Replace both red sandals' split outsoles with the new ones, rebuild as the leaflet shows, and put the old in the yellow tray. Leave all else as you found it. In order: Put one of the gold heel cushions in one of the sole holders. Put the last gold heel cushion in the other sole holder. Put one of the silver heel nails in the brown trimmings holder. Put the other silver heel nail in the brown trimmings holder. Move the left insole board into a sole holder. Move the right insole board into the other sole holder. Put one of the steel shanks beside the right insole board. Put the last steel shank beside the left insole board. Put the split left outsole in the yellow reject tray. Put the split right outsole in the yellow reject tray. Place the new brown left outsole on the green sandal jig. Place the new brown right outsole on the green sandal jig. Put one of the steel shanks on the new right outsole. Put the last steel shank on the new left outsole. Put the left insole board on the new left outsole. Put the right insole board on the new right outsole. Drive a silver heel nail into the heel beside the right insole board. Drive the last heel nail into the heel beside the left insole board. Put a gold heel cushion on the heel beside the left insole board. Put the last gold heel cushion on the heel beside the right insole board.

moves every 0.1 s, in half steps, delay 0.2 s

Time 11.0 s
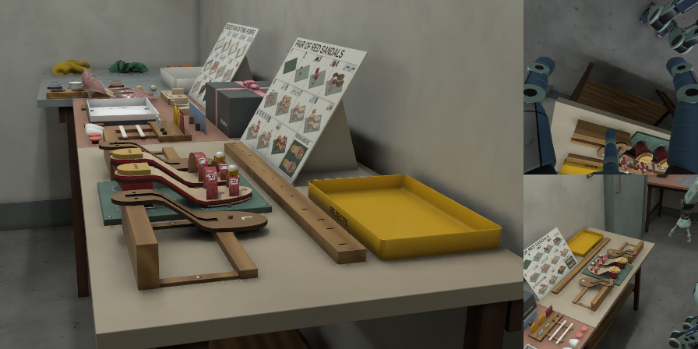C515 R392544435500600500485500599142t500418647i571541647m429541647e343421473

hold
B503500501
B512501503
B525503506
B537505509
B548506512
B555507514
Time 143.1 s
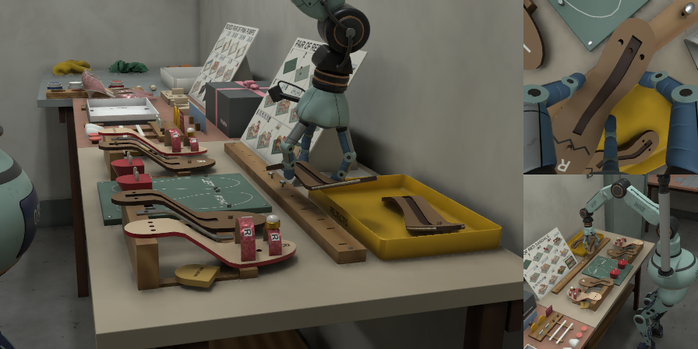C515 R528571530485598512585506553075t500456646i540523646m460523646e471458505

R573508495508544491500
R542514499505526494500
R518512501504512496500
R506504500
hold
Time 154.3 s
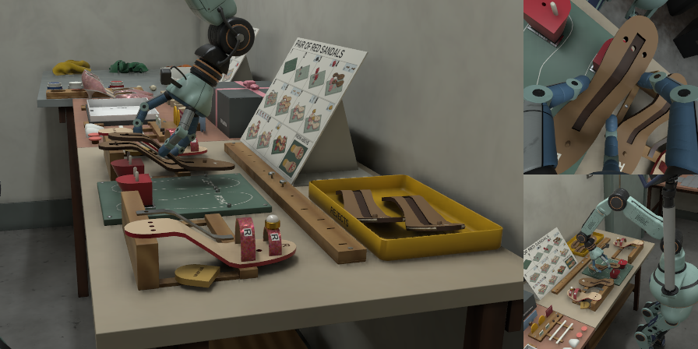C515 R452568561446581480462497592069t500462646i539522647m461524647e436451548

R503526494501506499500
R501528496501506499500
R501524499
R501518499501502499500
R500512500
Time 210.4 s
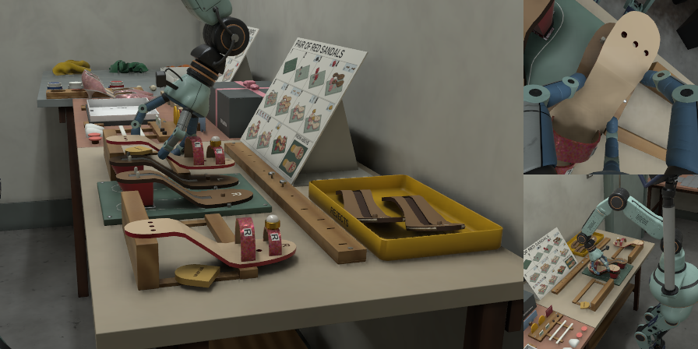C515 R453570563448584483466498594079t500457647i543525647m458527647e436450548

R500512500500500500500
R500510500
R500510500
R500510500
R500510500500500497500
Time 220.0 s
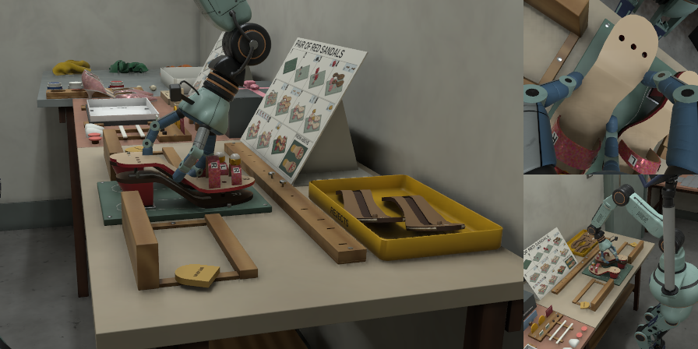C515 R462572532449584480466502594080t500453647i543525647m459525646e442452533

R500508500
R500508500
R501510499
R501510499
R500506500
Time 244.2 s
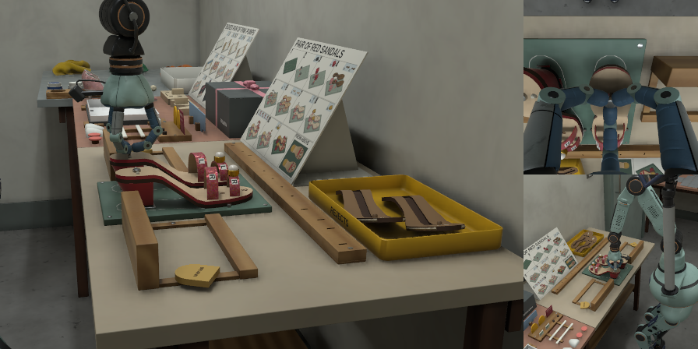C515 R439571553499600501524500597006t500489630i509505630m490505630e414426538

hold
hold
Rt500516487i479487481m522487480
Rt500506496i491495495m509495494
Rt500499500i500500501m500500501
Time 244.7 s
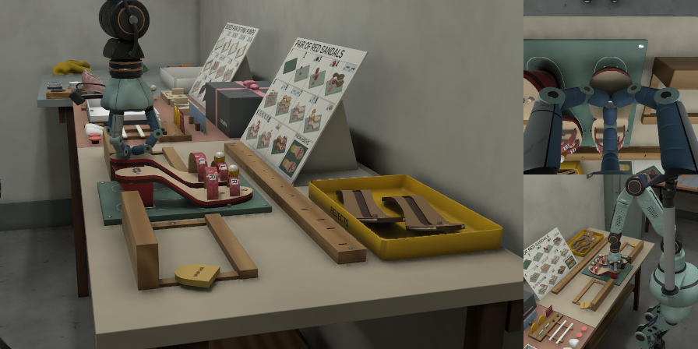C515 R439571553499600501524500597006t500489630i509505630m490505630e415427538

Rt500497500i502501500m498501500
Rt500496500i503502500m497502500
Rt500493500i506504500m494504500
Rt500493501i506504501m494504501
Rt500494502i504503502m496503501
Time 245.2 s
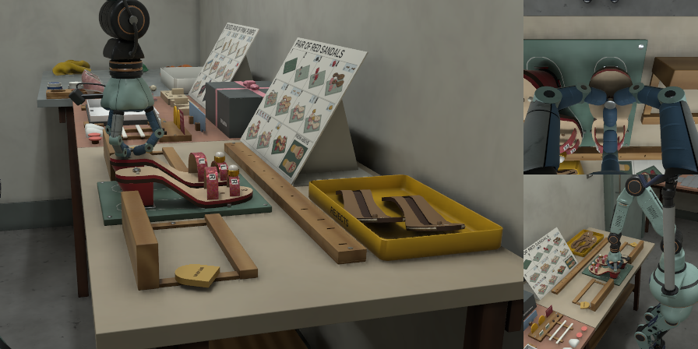C515 R439572553499600501524500597015t500484631i513507631m486507631e415427538

Rt500496502
Rt500499501
R500498500t500501500
R500490500t500502500
R500482500
R500478500
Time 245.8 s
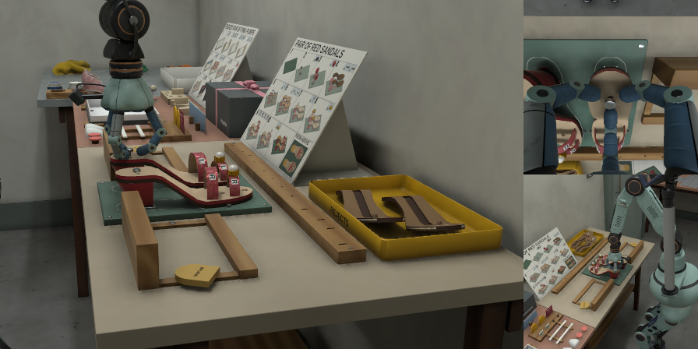C515 R439571553500600501524500597026t500478633i517510633m482510632e415427538

R497478500
R500486500
R500496500
hold
hold
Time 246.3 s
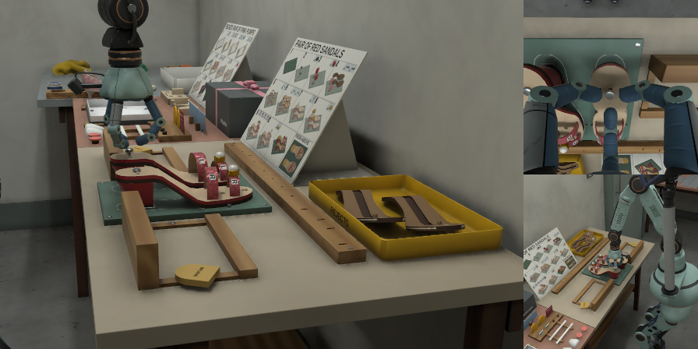C515 R439566553500600501524499597024t500480632i517510633m482510632e411424536

Rt500505500i496497500m504498500
hold
Ri496497500
Rt500504500i495498500m504498500
Rt500504500i495498500m504498500
Rt500504500i495498500
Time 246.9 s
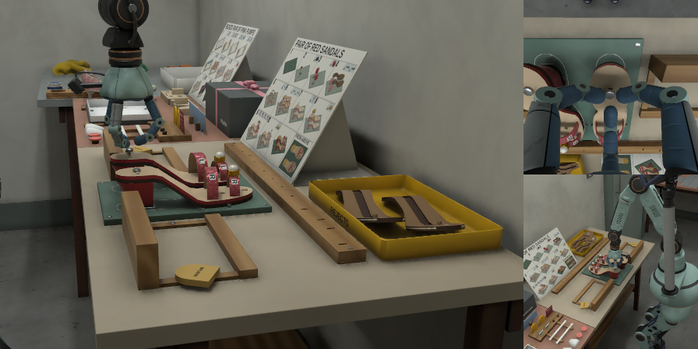C515 R439566553500600501524500597015t500484632i514507633m486508632e411424536

Rt500504500i495497500m504498500
Rt500504500i496497499m504498500
Rt500504500i495497499m504498500
Rt500504500i496498500m504498500
Rt500505500m504497500
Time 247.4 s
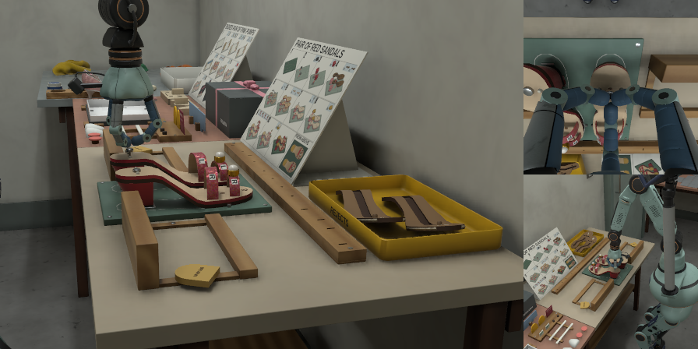C515 R439566553500600501524500597003t500490632i507504633m491506632e411424536

Rt500502499i499499499m502498499
R500504500t500503497i495497496m504498497
R501510499t500504497i495496496m504497497
R501514499t500504498
R500516500
R500518500
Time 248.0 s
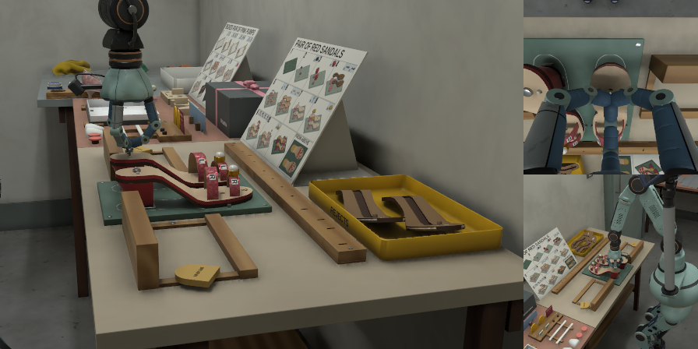C515 R439568553499600501524500597000t500493633i506504633m493504633e412425537

R501522499t500506497i492495495m507496495
R501526499t500512492i484490487m515491488
R503524500t500517487i478487479m521488480
R501520499i478486479m521487480
Rm520488481
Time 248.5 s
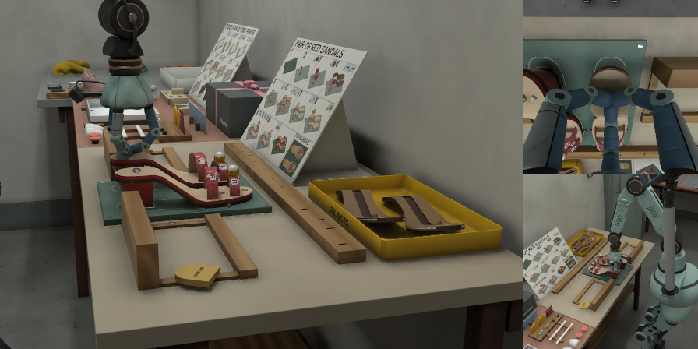C515 R439571553499600501524499597000t500494632i506504633m493504632e414426538

hold
R503518500497500500500
hold
hold
R503518497
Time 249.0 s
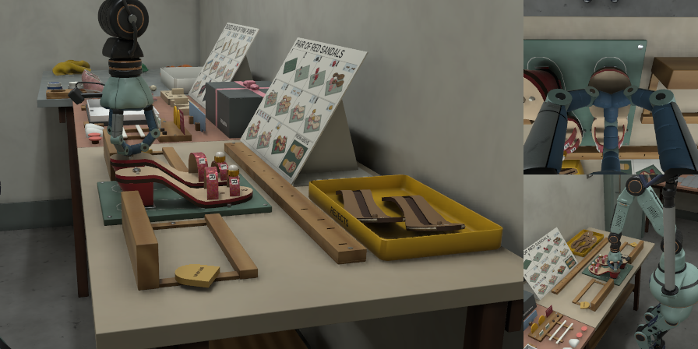C515 R439571553500600500524500597000t500495631i505504631m494504631e415427538

R503514497t500513490i481488483m518490484
R503506497t500503496i492495492m508495493
R501494499t500492500i505502499m495503499
R501478499t500488501i510505501m490506501
R501468499m491506502
R500472500i507504502
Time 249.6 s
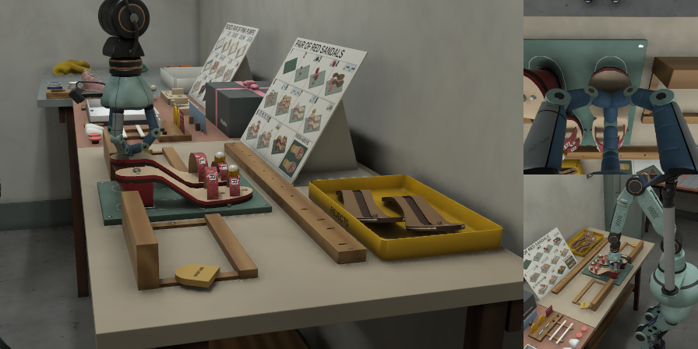C515 R439570553500600500524500597001t500491630i507504631m493504630e413425537

R500484500
hold
hold
hold
Rt500497503i502502503m497501503
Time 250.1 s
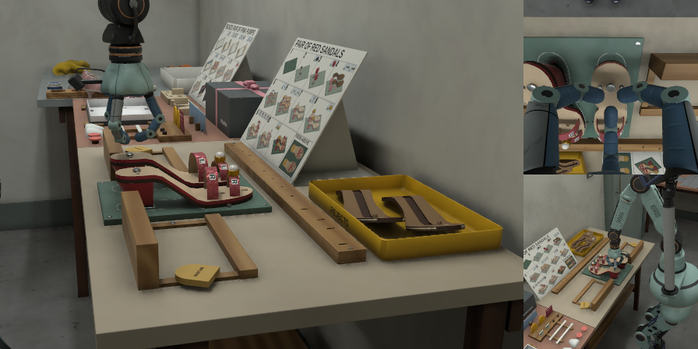C515 R440565553500600500524500597019t500482632i515509633m485509632e409423535

Rt500484511i514508511m486508511
Rt500461517i534520517m466520517
Rt500449513i548528512m452528512
Rt500453504i543525503m457525503
Rt500470497
Rm489506497
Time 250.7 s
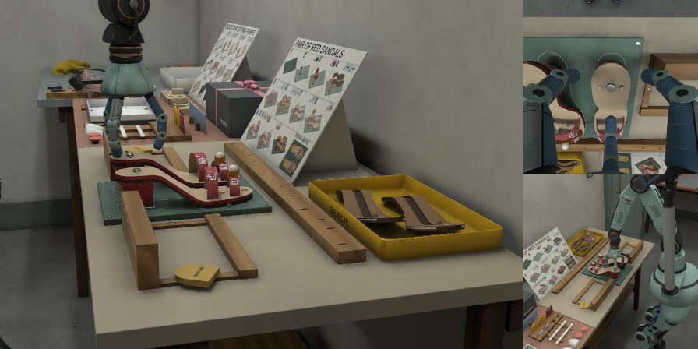C515 R440565553500600500524500597107t500439650i553531651m447531650e409423535

hold
hold
R499494504t500513500i490494500m510494500
R497488511500498500500
R497490527500494500500t500512500i491495500m509495500
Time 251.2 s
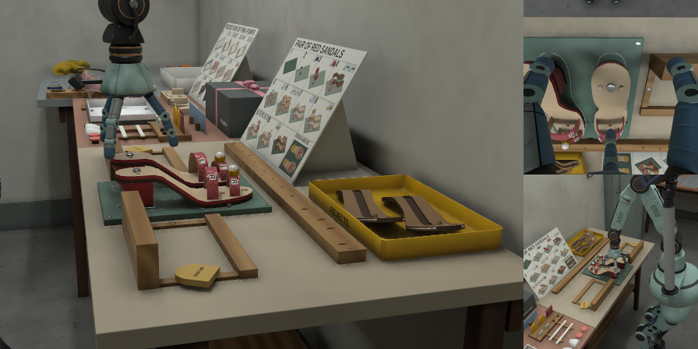C515 R439564553500600500524500597142t500420647i569540647m431540647e409423535

R494496541500492500500t500507499i492495499m508495499
R492500555501490501500t500505500i491495500m509495500
R492500564501488501500t500505500i491495500m509495500
R491500568500486500500t500506500i491494500m510494500
R492500567500486500500t500507500i491495500m510494500
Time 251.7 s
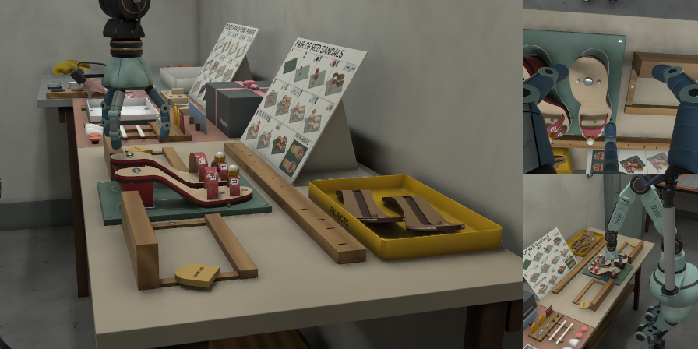C515 R438563565499600500516500599109t500436647i553531647m447531647e407423540

R492500567501486501500t500507500i491495500m510494500
R491500565501486501500t500508500i490495500m510494500
R492500567501486499500t500508500i490494500m510494500
R491502565501488499500t500508500i491494500m505497500
R491500565501488501500t500508500i495497500m505497500
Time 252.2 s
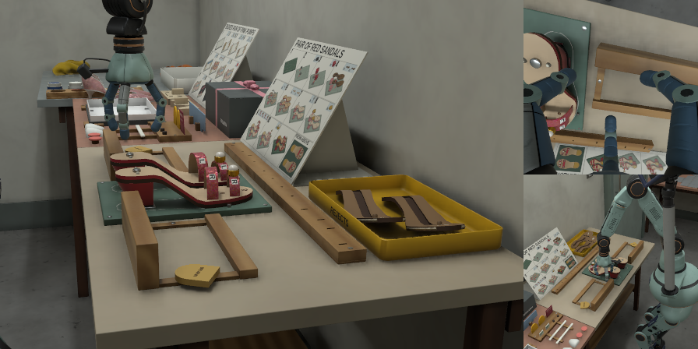C515 R435563583500600499503501600080t500447647i540523647m461522647e407426549

R492500567501486501500t500511500i496498500
R491500568500486500500t500502500i495498499m505497499
R491500568500486500500t500509498i486492496m514492496
R492500567503488500500t500503499i497498499m504498499
R491502565503488500500t500513498i489494497m511494497
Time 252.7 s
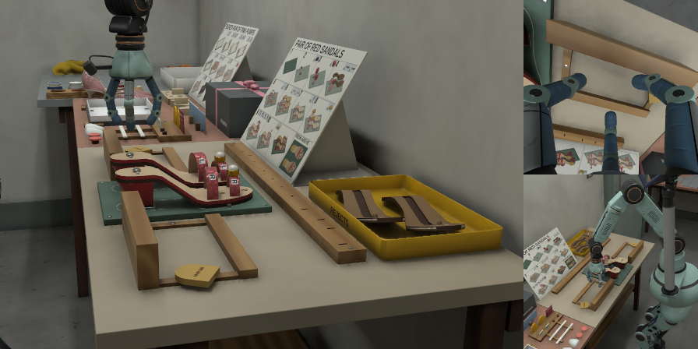C515 R433563602500600499490501600060t500457646i530518646m469518646e406430558

R491502565500486500500t500501501i507504502m493504502
R491502565500486500500
R491508565500488500500
R492518561501488501500
R494532553501490501500
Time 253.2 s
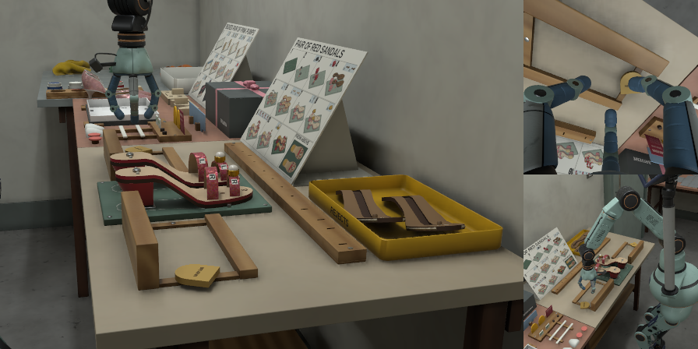C515 R430564620500600499478501598058t500462646i532519647m468518647e405437568

R496544543501492499500
R497548527501494499500
R498546514
R499534507
R500524503
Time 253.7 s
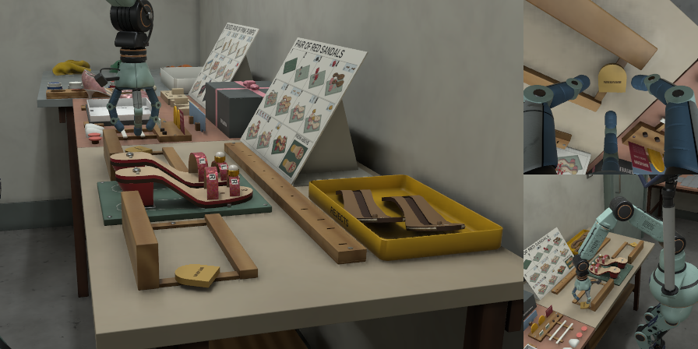C515 R429575630500600499472501596060t500462647i533519647m467519647e407447578

R500512500
hold
hold
R500514500
R500530500
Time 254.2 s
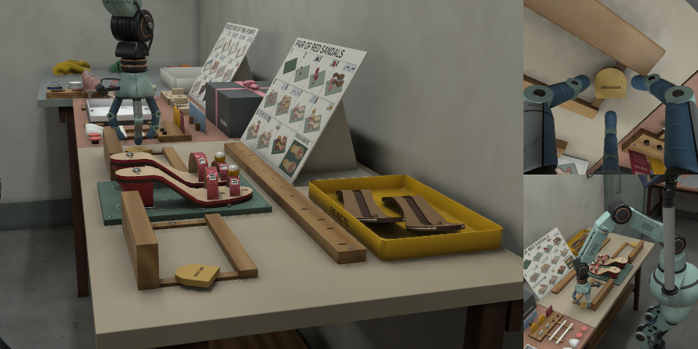C515 R429578630500600500472500596060t500462647i533519647m467519647e408449579

R500536500
R501532499
R501520499
hold
hold
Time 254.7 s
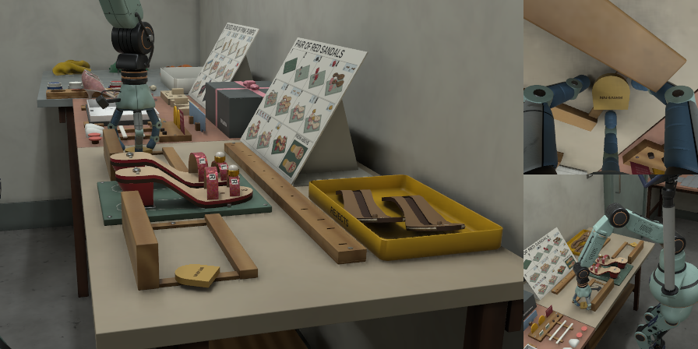C515 R429586630500600500472500596060t500462647i533519647m467519647e409454582

hold
Rt500505500i495497500m504497500
hold
Rt500505500m505497500
Rt500505500i496497500m505498500
Rt500503499i496497499m504498499
Rt500503499i494497498m505497498
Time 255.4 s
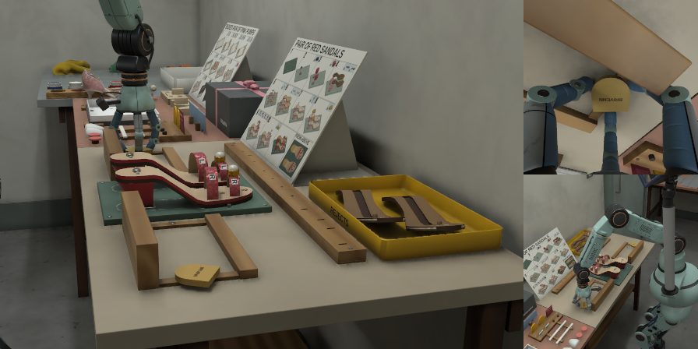C515 R429586630500600500472500596051t500467647i529517647m471517647e409454582

hold
hold
R500488500i496498499
R499472499t500503499
R500448494
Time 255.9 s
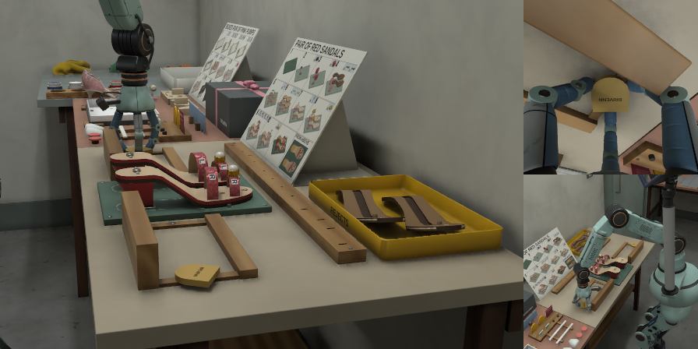C515 R429585630500600500472500596049t500467646i527516646m472516646e409453582

R503426489499502501500
R503416470499506501500
R506414450500510500500
R509428426500514500500
R510450411499518501500
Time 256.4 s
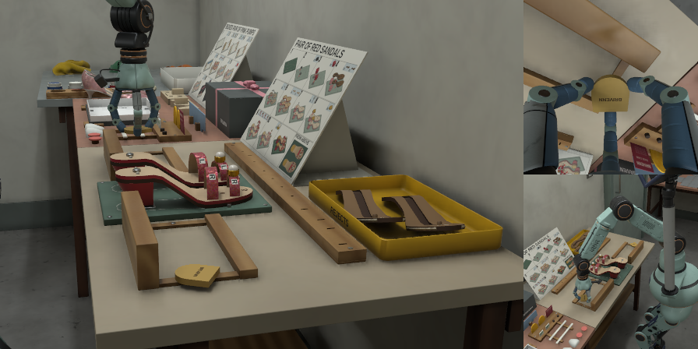C515 R430568625499600500475500597048t500467646i528516646m472516646e405439571

R513472399499520501500
R514490395499522499500
R514496392499522499500
R514498392500522500500
R512500391499522501500
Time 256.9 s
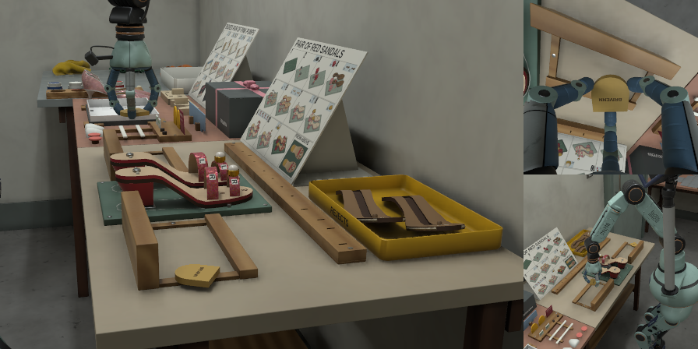C515 R433558600500600500492500600048t500467646i527516646m472516646e404427553

R514500392497522500500
R514500395499522499500
R512502391499522499500
R513506396499520499500
R513512402497520500500
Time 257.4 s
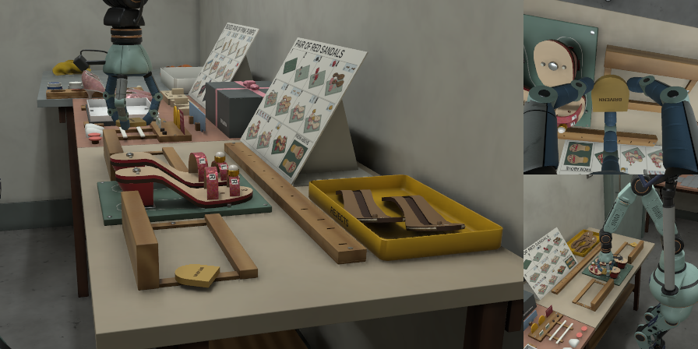C515 R436558570500600501513499599048t500467646i527516646m472516646e404421539

R508522436499512501500
R505532469500506500500
R503524491499502499500
hold
hold
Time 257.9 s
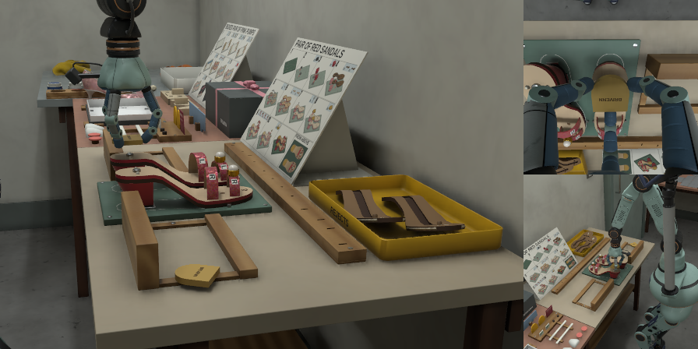C515 R439563553499600501525499597048t500467646i527516646m472516646e407422534

hold
R500510503
R499520504499498501500m503498499
R499522504
R499516501500498500500
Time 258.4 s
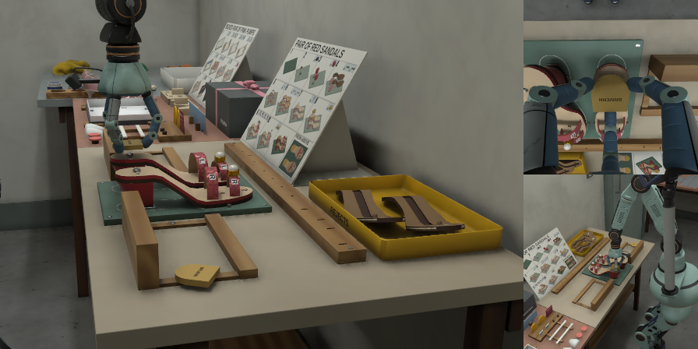C515 R438566553500600500525500597048t500467646i527516646m472516646e410423536

R499510499
hold
hold
Ri497498499m502498500
Rt500501500i499499500m501499500
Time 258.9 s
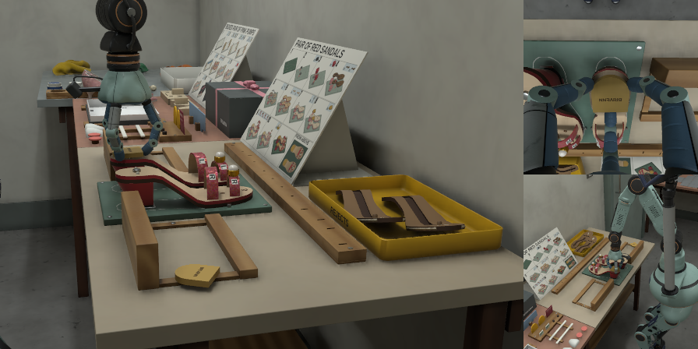C515 R438568553500600500524500597048t500468646i527516646m472516645e412425537

Rt500499500i501501500m499501500
Rt500497500i503502500m497502500
Rt500496500i503502500m496502501
Rm497502501
Rm497502501
Rm497502501
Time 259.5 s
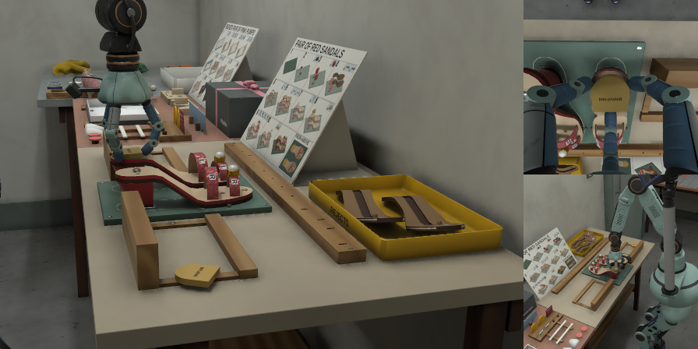C515 R438568553500600500524500597054t500464646i530517647m470517645e412425537

Rm497502501
Rm497502501
R500498500
R500486500
R501472501i502501500m500500501
R500464500t500499500
R500464500
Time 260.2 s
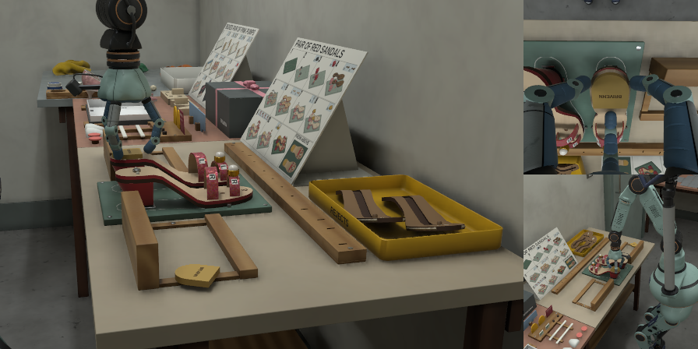C515 R438565553499600500524500597058t500463646i531518647m467519646e409423536

R500478500
hold
hold
R508500483500502500500t500499500m499500500
R517500458500506500500
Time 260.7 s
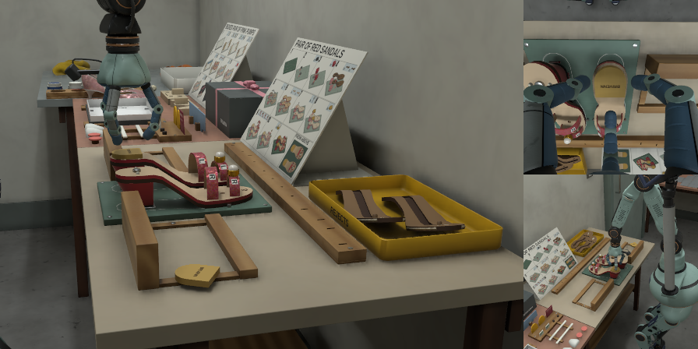C515 R438561553499600500524500597059t500462646i533519647m467519647e405420533

R528502433500510500500
R536502413500514500500
R542502400499516499500
R541502398499516499500
R541502396499516499500
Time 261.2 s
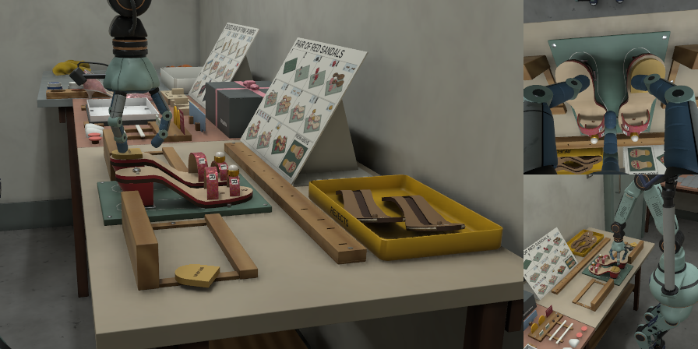C515 R446561534499600501533500594060t500461646i533519647m467519647e409421526

R541502396497516500500
R541502396497516500500
R542502397497516500500
R541502398497516500500
R542502397499516499500
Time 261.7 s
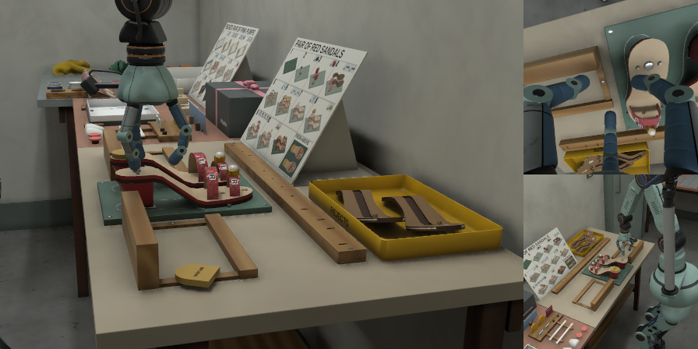C515 R457561507499600501547500588061t500461646i533519647m467519647e415424515

R541502398499516499500
R542502397497516500500
R542502397497516500500
R542502397499516499500
R540510400499516499500
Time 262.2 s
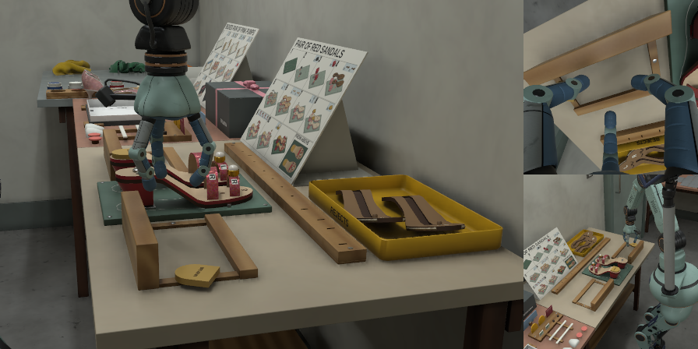C515 R468562482499600500559500581061t500461646i533519647m467519647e421428504

R538522407499514499500
R533548421499512499500
R524570443499510499500
R513568468
R505550489
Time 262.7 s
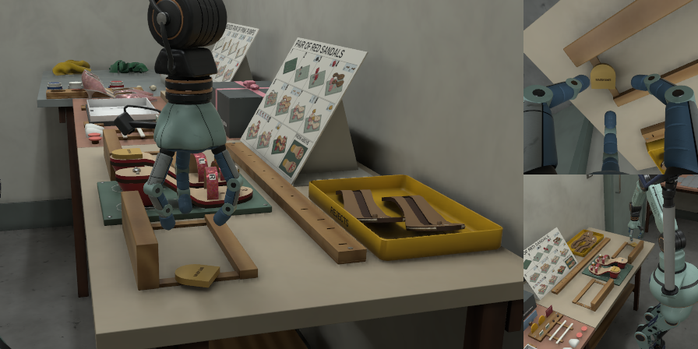C515 R479571456500600500569500572061t500461646i533519647m466519647e432443487

R500528497
hold
hold
hold
R500516503
R499530501
